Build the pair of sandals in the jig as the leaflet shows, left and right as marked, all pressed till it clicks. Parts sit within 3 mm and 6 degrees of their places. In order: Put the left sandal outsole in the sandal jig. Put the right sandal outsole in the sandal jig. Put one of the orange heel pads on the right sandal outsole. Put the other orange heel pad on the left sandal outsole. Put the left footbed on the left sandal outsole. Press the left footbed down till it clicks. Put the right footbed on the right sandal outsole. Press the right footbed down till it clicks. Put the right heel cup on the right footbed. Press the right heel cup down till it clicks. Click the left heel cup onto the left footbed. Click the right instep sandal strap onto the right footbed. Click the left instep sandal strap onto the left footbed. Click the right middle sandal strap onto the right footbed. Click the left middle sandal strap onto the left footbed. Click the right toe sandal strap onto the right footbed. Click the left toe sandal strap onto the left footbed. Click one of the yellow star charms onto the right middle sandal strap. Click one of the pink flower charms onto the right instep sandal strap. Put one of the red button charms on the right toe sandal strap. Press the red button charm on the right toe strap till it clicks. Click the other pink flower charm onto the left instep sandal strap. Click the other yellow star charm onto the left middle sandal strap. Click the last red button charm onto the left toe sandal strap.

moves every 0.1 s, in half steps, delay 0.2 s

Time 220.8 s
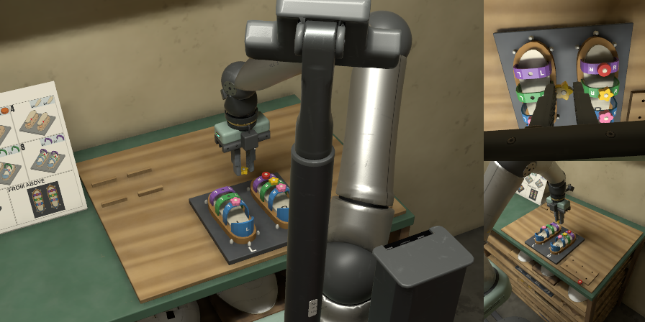C538 R497759571503600500590497544020e554650526

R491514488
hold
R500500500
hold
hold
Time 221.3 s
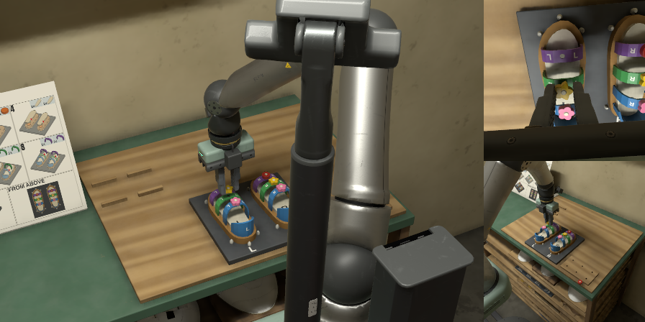C538 R492763564503600499590498544020e552650526

R500504500
R500510500
R500514500499502498500
R502516499
R502518499500500500500
R500518500
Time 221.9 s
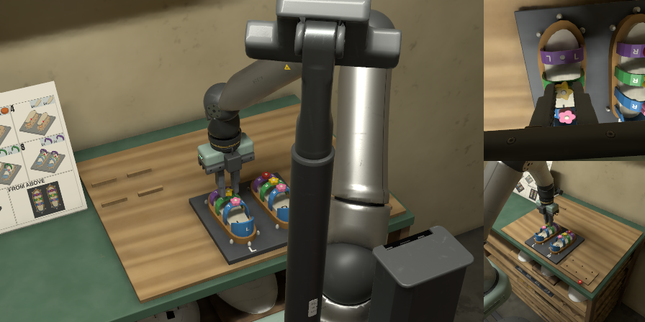C538 R492766564504600499590497543020e551651528

R498516501
R498518501
hold
hold
R498510501
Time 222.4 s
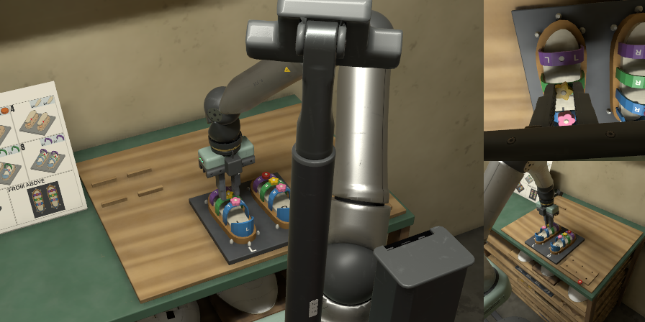C538 R492766564504600499590497543020e551652528

R498504501
R498496501
R498490501
R500490500
hold
hold
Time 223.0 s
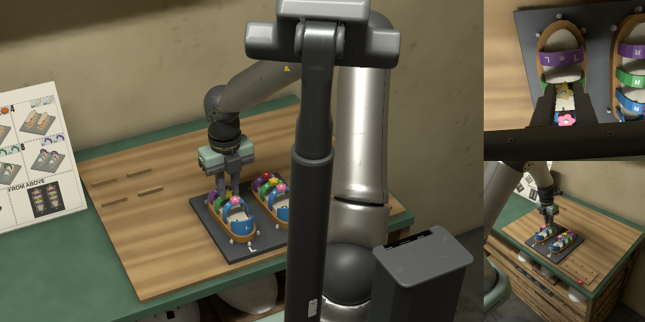C538 R492765564503600499590497544020e551651527

hold
R502504499502500499500
R502508499503500501500
R499506498
R500502500500500500514
hold
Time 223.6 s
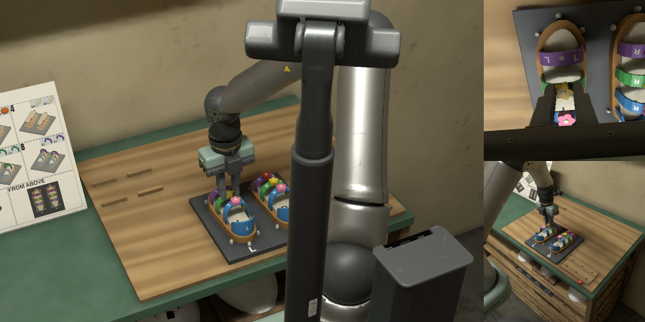C538 R492766564503600500590497543020e551651527

hold
hold
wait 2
R500474500
R502452499
R514456499
